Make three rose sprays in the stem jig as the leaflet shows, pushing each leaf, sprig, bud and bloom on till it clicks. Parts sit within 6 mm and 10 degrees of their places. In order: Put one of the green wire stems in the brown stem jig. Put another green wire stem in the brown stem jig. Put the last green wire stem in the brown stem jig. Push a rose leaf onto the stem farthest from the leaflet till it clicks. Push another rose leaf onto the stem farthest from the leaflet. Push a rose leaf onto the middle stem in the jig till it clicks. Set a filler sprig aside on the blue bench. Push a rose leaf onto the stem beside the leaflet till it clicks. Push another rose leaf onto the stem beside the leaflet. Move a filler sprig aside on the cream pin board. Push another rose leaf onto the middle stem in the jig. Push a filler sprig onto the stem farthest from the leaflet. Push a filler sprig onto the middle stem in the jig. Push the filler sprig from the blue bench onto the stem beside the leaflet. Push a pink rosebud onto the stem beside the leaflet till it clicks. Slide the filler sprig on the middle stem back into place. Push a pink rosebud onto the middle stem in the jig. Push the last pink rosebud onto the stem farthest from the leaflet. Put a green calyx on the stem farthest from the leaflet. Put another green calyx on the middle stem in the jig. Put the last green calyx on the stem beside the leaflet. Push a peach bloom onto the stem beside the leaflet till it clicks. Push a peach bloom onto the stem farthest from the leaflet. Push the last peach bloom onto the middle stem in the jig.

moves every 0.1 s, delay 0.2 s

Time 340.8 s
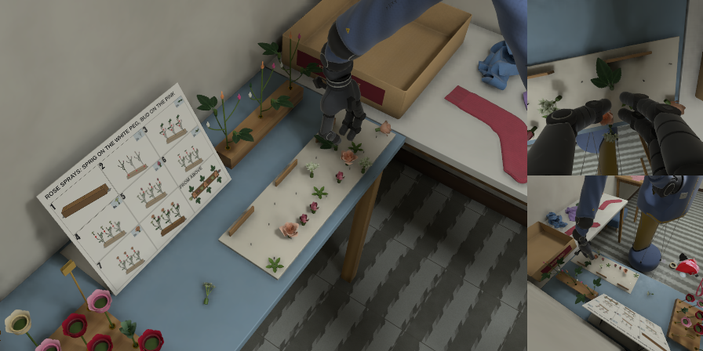C552 R550777500514599496576492564011t500482676i515516678m485516678e587603446

R500516498
R501512499
R502508499
R502508499
R501505499
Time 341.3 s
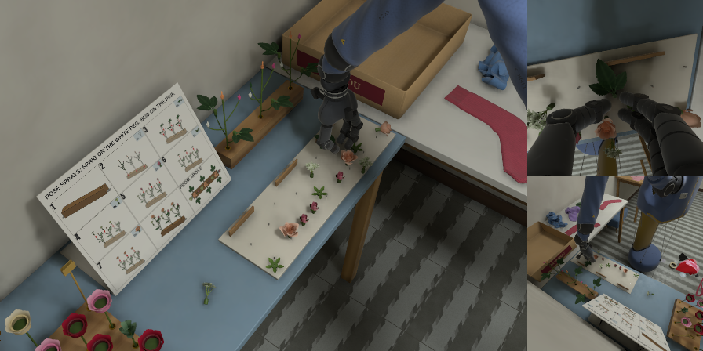C552 R550785500514599496576492565011t500482676i515516678m485516678e585608449

R501503499
hold
Rt500499501
hold
Rt500499502
hold
Rt500498502
hold
Rt500497501
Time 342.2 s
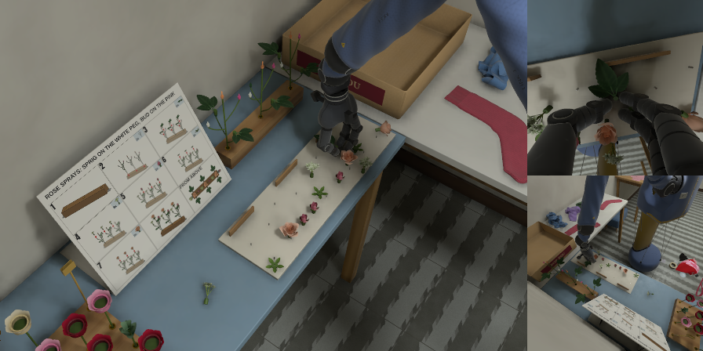C552 R549787500513599496576493565010t500484677i515516678m485516678e585609450

Rt500503501i500496500m500496500
R501500501t500505500i500495500
R500499502i500495500m500495500
R500500502t500506499i500494499m500495500
R500499501t500505500i500499500m500495500
R500499501t500501500i500499500m500499500
Rt500502498i500496498m500499499
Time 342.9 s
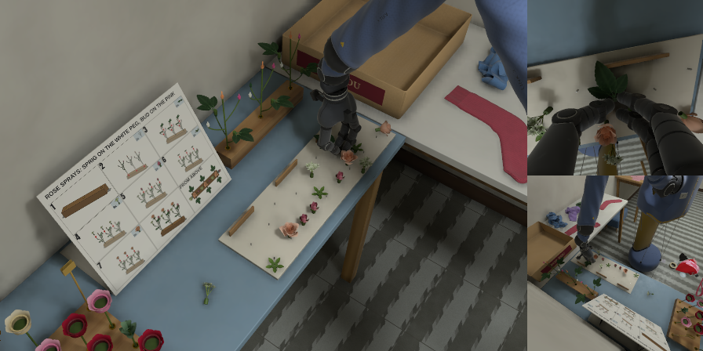C552 R549787500514599496576492565000t500488677i515512679m485510678e584610450

Rt500502498i500495498
Rt500504498i500494498m500498499
Rt500504499
hold
R500497500
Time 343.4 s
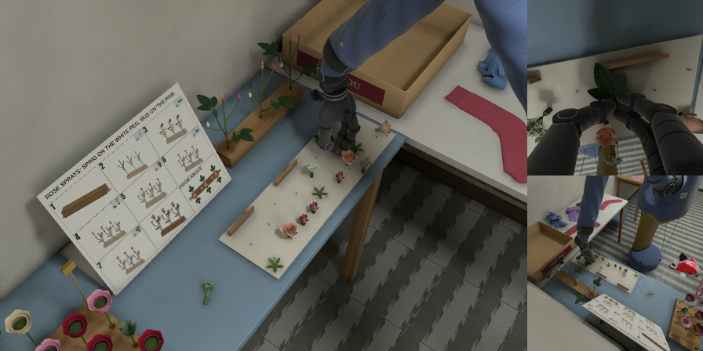C552 R549787501514599496576492565000t500490676i515512678m485508677e584610450

R500495500
R501491500
R501486500
R501479499t500502499
R501476499m500501500
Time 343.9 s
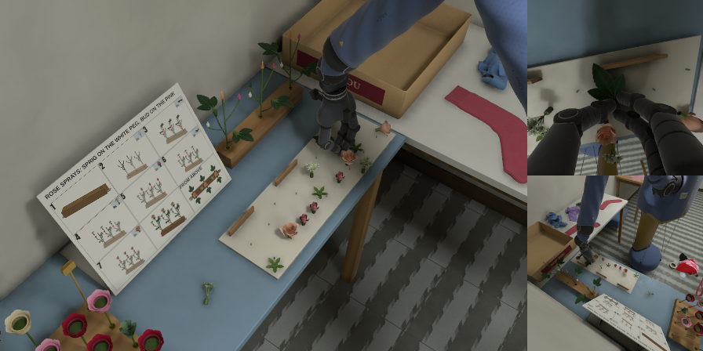C552 R549785501514599496576492565000t500490676i515511678m485507677e585608449

R501479499
R501484499
hold
R501496500
hold
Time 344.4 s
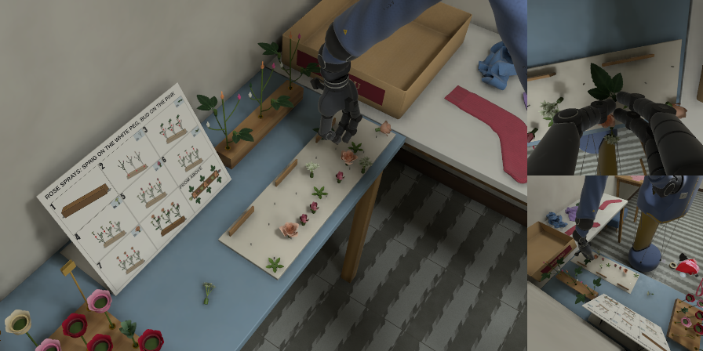C552 R549776501514599496576492565000t500490676i515511678m485508677e587602445

hold
hold
R497493503
R492486509
R485475516m500499500
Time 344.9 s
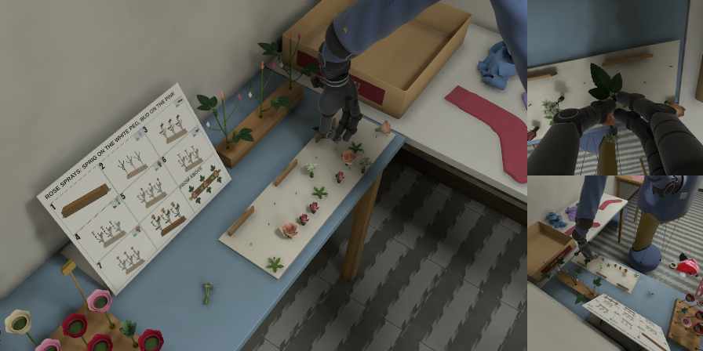C552 R548775501514599496576492565000t500490676i515511678m485508677e587602445

R480467521
R478462523500499500500
R478461522501497501500
R477460523501494501500
R477460523502492501500
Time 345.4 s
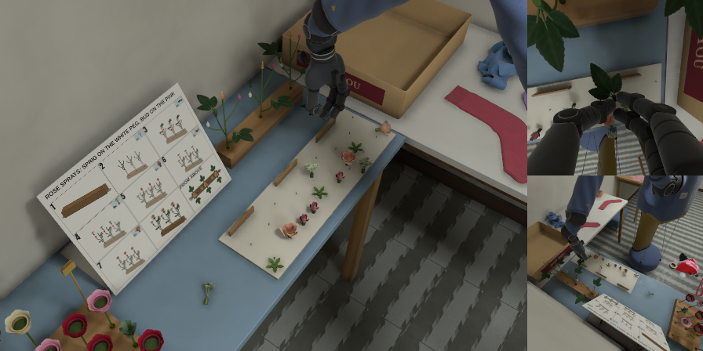C552 R537759512513599497575492566000t500490676i515511678m485507677e585599441

R477461524502491502500
R476461524502490502500
R476464526502490502500
R474467527502490502500
R472472529502490502500
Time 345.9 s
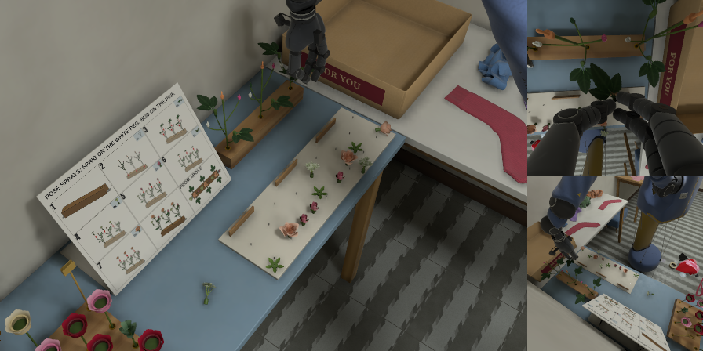C552 R524739525511599502563492577000t500490676i515511678m485507677e579597436

R470480531502490502500
R469492532502490503500
R469504532502490503500
R472517530502490503500
R476525526502490503500
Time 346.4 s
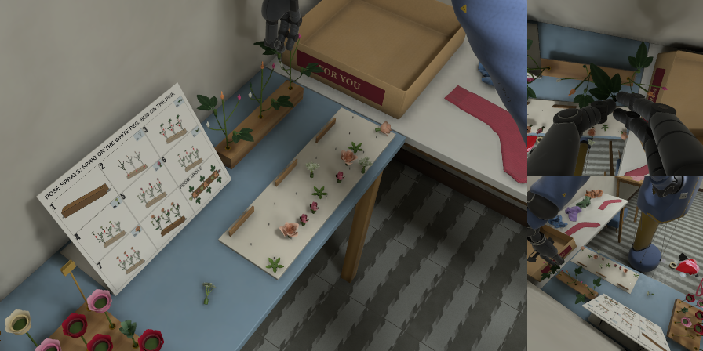C552 R507732541507600506548492587000t500490676i515511678m485507677e570608439

R484524519502492503500
R491517511502495502500
R497507504501498502500
R500501500
hold
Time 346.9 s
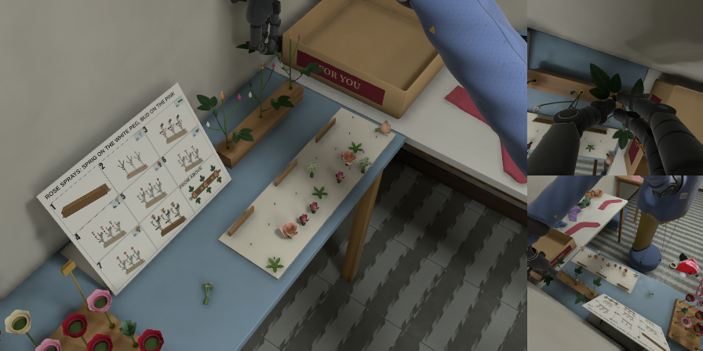C552 R498742550504600508538491592000t500490676i515511678m485507677e565622446

hold
hold
hold
hold
hold
